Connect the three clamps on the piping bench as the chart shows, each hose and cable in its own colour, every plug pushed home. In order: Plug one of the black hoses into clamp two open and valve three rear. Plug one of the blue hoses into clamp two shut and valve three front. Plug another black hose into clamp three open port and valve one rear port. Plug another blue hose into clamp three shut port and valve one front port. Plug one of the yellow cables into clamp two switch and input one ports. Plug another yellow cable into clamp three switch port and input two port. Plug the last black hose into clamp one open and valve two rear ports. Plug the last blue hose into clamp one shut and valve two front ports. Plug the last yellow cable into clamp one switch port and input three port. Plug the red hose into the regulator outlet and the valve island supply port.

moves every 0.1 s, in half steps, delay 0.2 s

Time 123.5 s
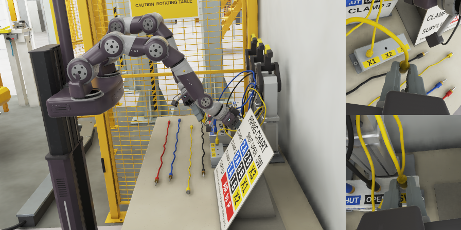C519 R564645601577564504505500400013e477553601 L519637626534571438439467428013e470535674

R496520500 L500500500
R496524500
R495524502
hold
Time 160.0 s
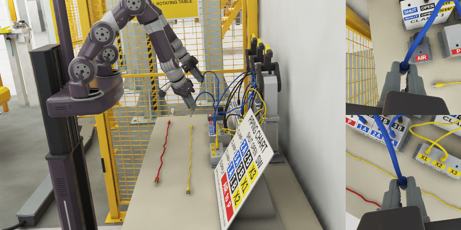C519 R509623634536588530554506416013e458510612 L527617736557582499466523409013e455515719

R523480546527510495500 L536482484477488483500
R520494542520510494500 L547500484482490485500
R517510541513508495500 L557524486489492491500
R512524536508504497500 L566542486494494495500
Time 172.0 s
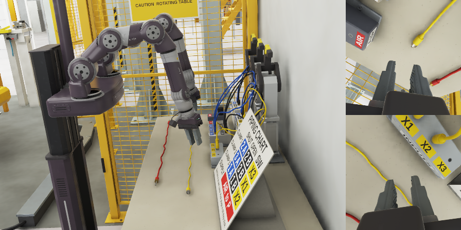C519 R509659613522598502582483445025e473538610 L510655714508589544405520476025e482537692

R482508419462482511500 L491528485528522520500
R485508418463482514500 L493526486525522518500
R481508417464482516500 L493522486520520514500
R480506418464484521500 L494516489514516508500
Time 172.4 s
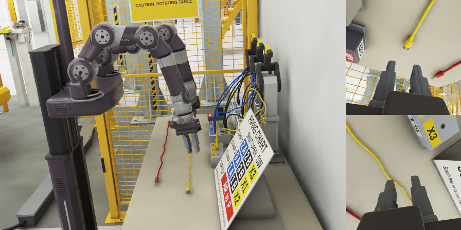C519 R506662595516596478590476463025e468542607 L508661711502580559400507495025e484548682

R480506418462484525500 L496510494508512506500
R479504420464486525500 L496506498
R481504421464486525500 L498502499502502501500
R483504426468488523500
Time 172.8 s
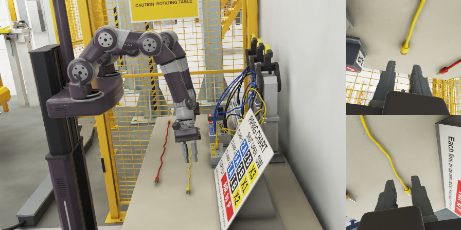C519 R502664576505589455597485480025e471548604 L507665709504575566400500506025e484555676

R486502434472488518500
R488502450479488512500
R491500467488492508500
R495500482491496505500
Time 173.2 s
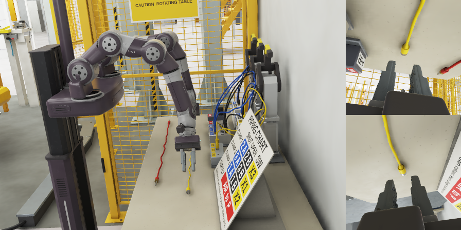C519 R499665561497577437600497491025e474556600 L507665708504574567400499506025e484556676

hold
hold
hold
hold
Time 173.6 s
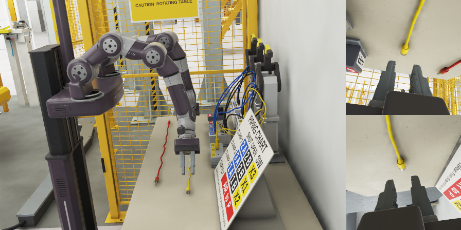C519 R498665557496574433600500494025e474559599 L507665709504574567400499506025e484556676

hold
hold
L498498504
hold
L498500504
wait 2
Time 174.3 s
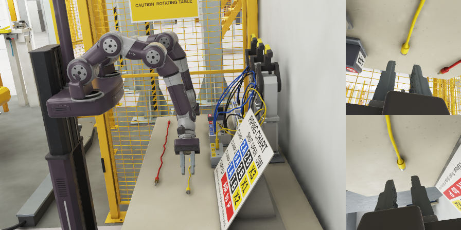C519 R498665557496574433600500494025e474559599 L507665709504574567400499506025e484556676

R496506494500500500496 L497506507498500499496
R494516484502500501500 L497516516
R495526473502498501500 L498526523
R496532470 L498534528501502498500
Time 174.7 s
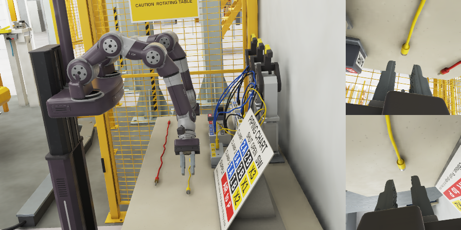C519 R498666557496574433600500494023e474559598 L507666710504575567400500506021e485557677

R496532476 L500534524
R496528485501500498500 L500528515
R497520492 L498520510
R497514497 L498514505
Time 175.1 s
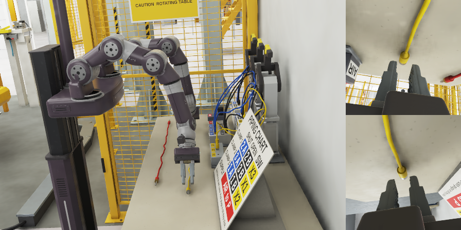C519 R498673551496574433600501495021e474566594 L508673715504574567400500507021e486563680

hold
hold
hold
hold
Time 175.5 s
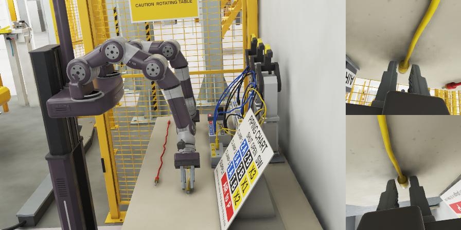C519 R497676550496575434600500494021e474569592 L508676716505574567400500507021e487567681

hold
hold
R498498504
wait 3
R498498499500500500479 L497500501500500500479
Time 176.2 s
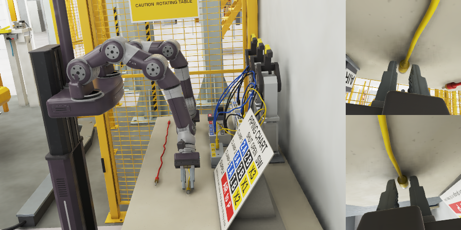C519 R497676550496575434600500495021e474569593 L508676716505574567400500507021e487566681

hold
R497498501 L497498501
hold
hold
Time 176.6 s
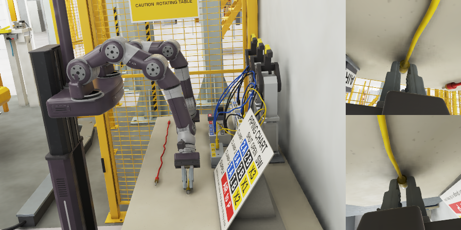C519 R497676550496575434600500495013e474569593 L508676716505574567400500507013e487567681

hold
R497494501 L497494501498498499500
R497488501503502499500 L497488501496498498500
R499476502506504496500 L498476499495496496500
R499462502509508495500 L500464500492492494500
R499452506512512492500 L499454502486490492500
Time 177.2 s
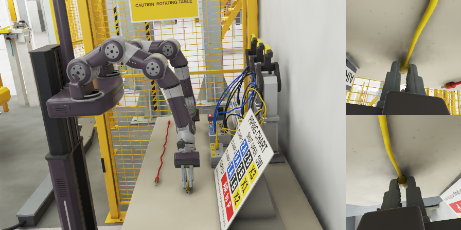C519 R497675550496575434600500494013e474568592 L508675716505575566400501506013e487565682

R501450512516514490500 L500448500482486487500
R502452519518516484500 L503450499478482486500
R505458527521518479500 L507454499476482485500
R506462531520518476500 L507456499475482482500
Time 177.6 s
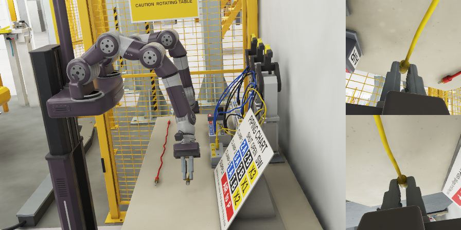C519 R498666551497581442599494486013e472556591 L508666716506581558400509498013e486552685

R507462534521516474500 L507458499474480479500
R507462534522518475500 L508458497474480479500
R508462535523520478500 L508458497475480482500
R508462535523522478500 L508458497475480482500
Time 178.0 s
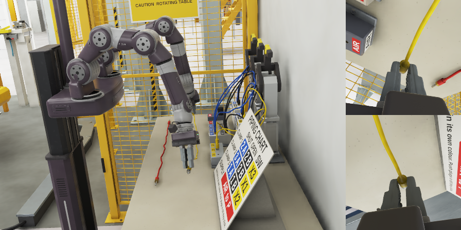C519 R500658558506589454594480472013e467544590 L510656716511589543404521481013e482538692

R508462535525522479500 L508458497476480480500
R511462534525522479500 L509458495475480482500
R511460534524522480500 L508458497475480482500
R510462535526522481500 L510458498473480481500
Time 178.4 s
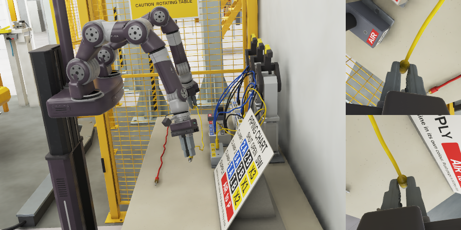C519 R502649566515594469584471454013e462533590 L513647715520594528412530463013e477527698

R510462535528522482500 L511458496473480483500
R510464535528522482500 L512460497474480484500
R510466535529522485500 L515462496474480486500
R510468535529522485500 L518464495472480485500e459494518
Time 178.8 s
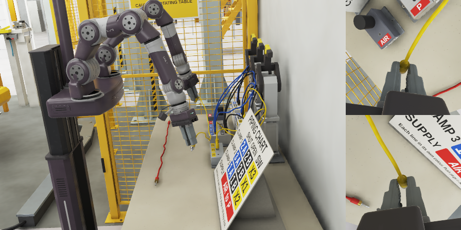C519 R504642572524595482572470437013e458524590 L515639714529595515422532446013e470519704

R509474537530524487500e511482494 L522466495472482485500e454506514
R509474539532522488500e500480496 L524466496472482485500e457510511
R505472542531520490500e495482496 L524464496474480486500e465508508
R509472539532520493500e496492498 L524464496474480484500e469510506
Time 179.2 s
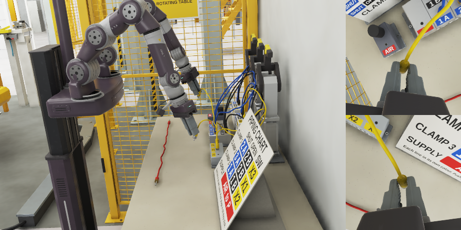C519 R508634581534594499554479419013e460516589 L521629713540592499437527427013e460518707

R511474538535518496500e493494492 L524466496476480480500
R509472537538518500500e493492492 L528464497477480478500
R510470535538516500500e495494491 L526462496474480479500
R511472534534514498500 L528468497473480481500
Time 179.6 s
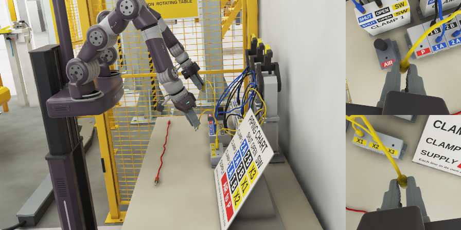C519 R510628589540591513542494409013e458513588 L525623712550586489450519415013e452520709

R511480529528514495500 L533478495477484483500
R510492522520512494500 L544498491482488485500
R509508515513510495500 L554522487487492490500
R507524508509508495500 L565544483492494494500
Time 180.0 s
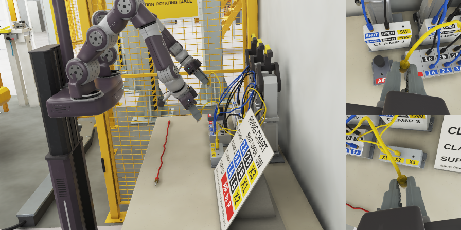C519 R513622597544584532530520407013e457512587 L533616711566573482467506406013e448524709

R507534503 L573558480497496497500
R507536499503502499500 L576564478499498497500
R505536498503502499500 L576564478500498496500
R503534499 L571562480
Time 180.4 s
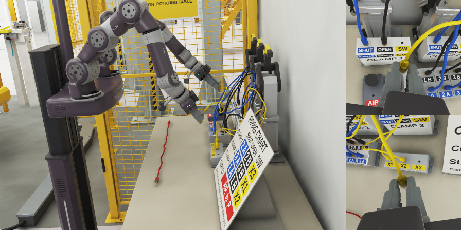C519 R515627599549580535525526407013e461517586 L548624708570569480472501404013e459536709

R503530499501502498500 L563554483499498497500
R503522499 L548544487
R500514500 L528528491
R497506501 L514514493
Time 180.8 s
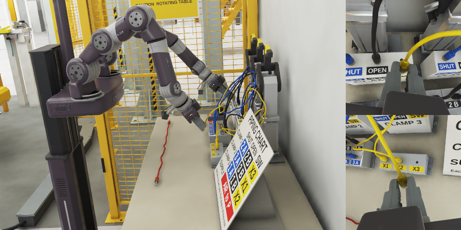C519 R517634599549579536525527407013e466524584 L563637703571568480472500404013e472552708

R496502500501500498500
hold
hold
hold
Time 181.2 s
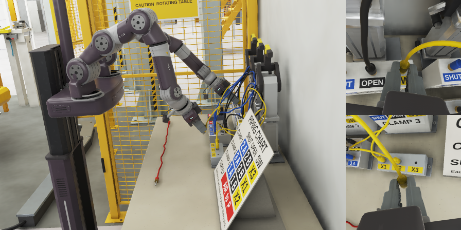C519 R517637599550579536524527407013e467526583 L569642702571567480473500404013e475558707

hold
hold
hold
L502498501498500495500
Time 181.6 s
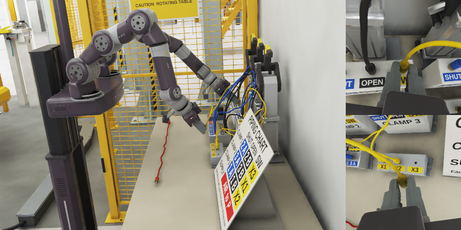C519 R517637599550578536524527407013e467526583 L569643701571567480473500404013e475558707

L504498500498500490500
L502502501
L498504499
L498508499
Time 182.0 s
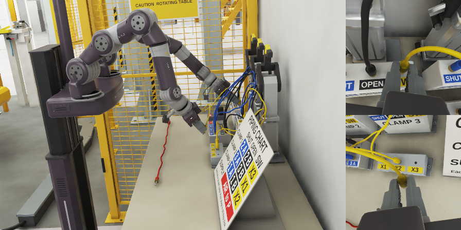C519 R517637599550578536524527407013e467526583 L569643702573565479473500404013e474560707

L498510499
L496510500
L495512502
R499498502 L495516502
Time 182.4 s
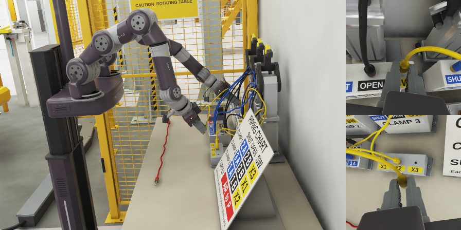C519 R517637599550578536524527407013e467526583 L570644701574564479473500404013e475562707

L495518502
L496522500501498503500
L496524500
hold
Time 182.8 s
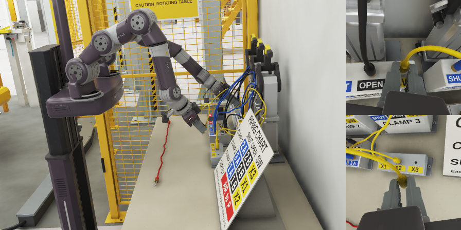C519 R517637599550578536524527407013e467526583 L570645701575563479473500404013e474564707

hold
L497510503
L497504503
L497502503
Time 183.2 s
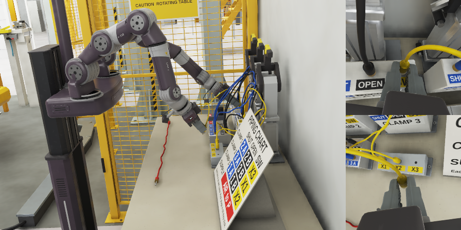C519 R517637599550578536524527407013e468526583 L570646701576562479473500404013e474566707

hold
hold
L497502501500500500515
L497502501500500500512
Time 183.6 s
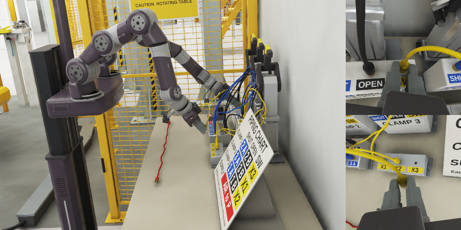C519 R517637599550578536524527407013e467526583 L570646701575563479473500404013e474564707

hold
hold
L494496499
L493496501
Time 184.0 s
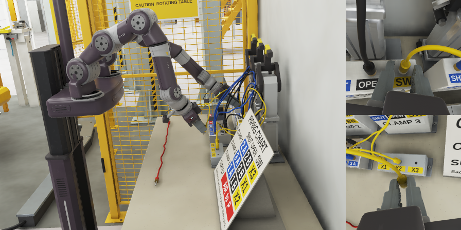C519 R517637599550579536524527407013e467526583 L570647702575563479473500404028e474565707

R498502499497500501500 L488494503501500503500
R497508501496500500500 L480492504
R499516502489500499500 L465484508502500505500
R501526503483500499500 L448470513503500512500
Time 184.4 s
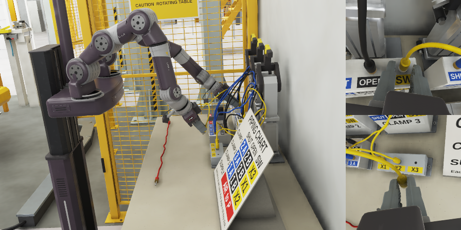C519 R517637599550579536524527407013e468526584 L569647702574564479473500404025e474563707

R502538505480502495500 L433458518506500520500
R510546507480502491500 L420450521506500525500
R522550510483500484500 L413446522506500529500
R533550510488500477500 L410444523507502532500
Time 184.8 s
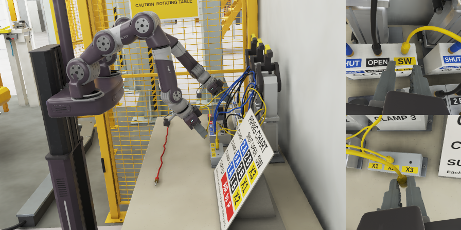C519 R518644599551582527524516404013e470530587 L558641705568571482474501404025e470551708

R535544509493502473500 L410444523508502530500
R532536508495502472500 L411448521506500529500
R523526506497500477500 L410452518506500525500
R514516504498500486500 L409462516505500518500
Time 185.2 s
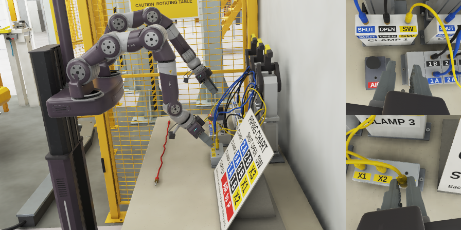C519 R525655602563575520525504403013e476543592 L540628710552584486473500404025e466526710

R505508502500500491500 L421472510501500512500
L446484504
L469494501
L487498500
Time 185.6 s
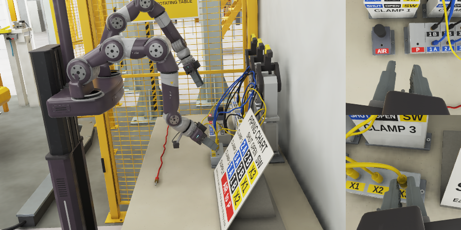C519 R529659603571568518525500403013e478552593 L524620713542590489474501403025e458511710

hold
hold
L496500500
hold
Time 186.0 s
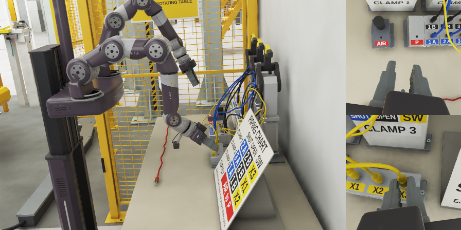C519 R529659603572567519525500403013e478552593 L519619714540591489474500404025e456509711

hold
R503500499501500498500
R507504499502500496500
R504506500502500496500
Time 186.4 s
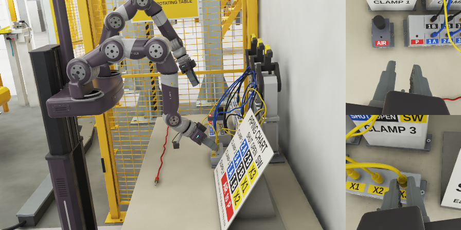C519 R529659603572567519525500403013e478552593 L518619714540591489474500404025e456510711

R500506500
R498508499
R496510498
R496510500
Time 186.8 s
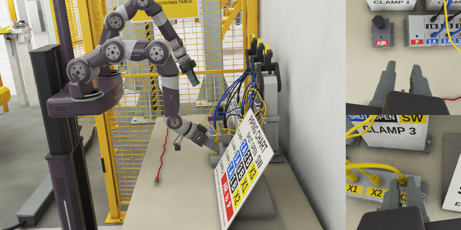C519 R530661603573565519526500403013e479555592 L518619714540591489474500404025e456510711

R496512500
R496514498
R496516498
R496518498
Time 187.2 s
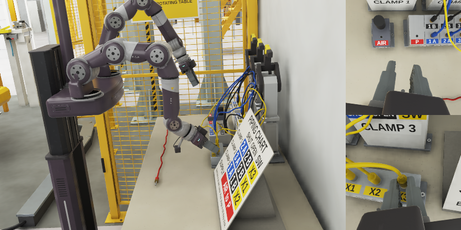C519 R530663603574564519525500403013e479557592 L518619714540591489474500404025e456510711

R496520498
hold
hold
R496508500
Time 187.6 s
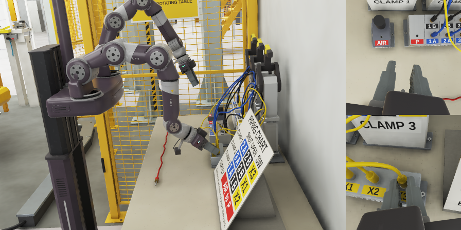C519 R530664603575564520526500403013e479559592 L518619714540591489474500404025e456510711

R497502501
R497500501
hold
hold
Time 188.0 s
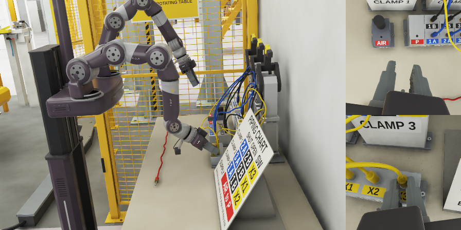C519 R530664603574564519526500403013e479559592 L518619714540591489474500404025e456510711

hold
R498500499500500500514 L493502501504504502500
R498500499500500500512 L490508502507508503500
R496498500 L482516505509512504500
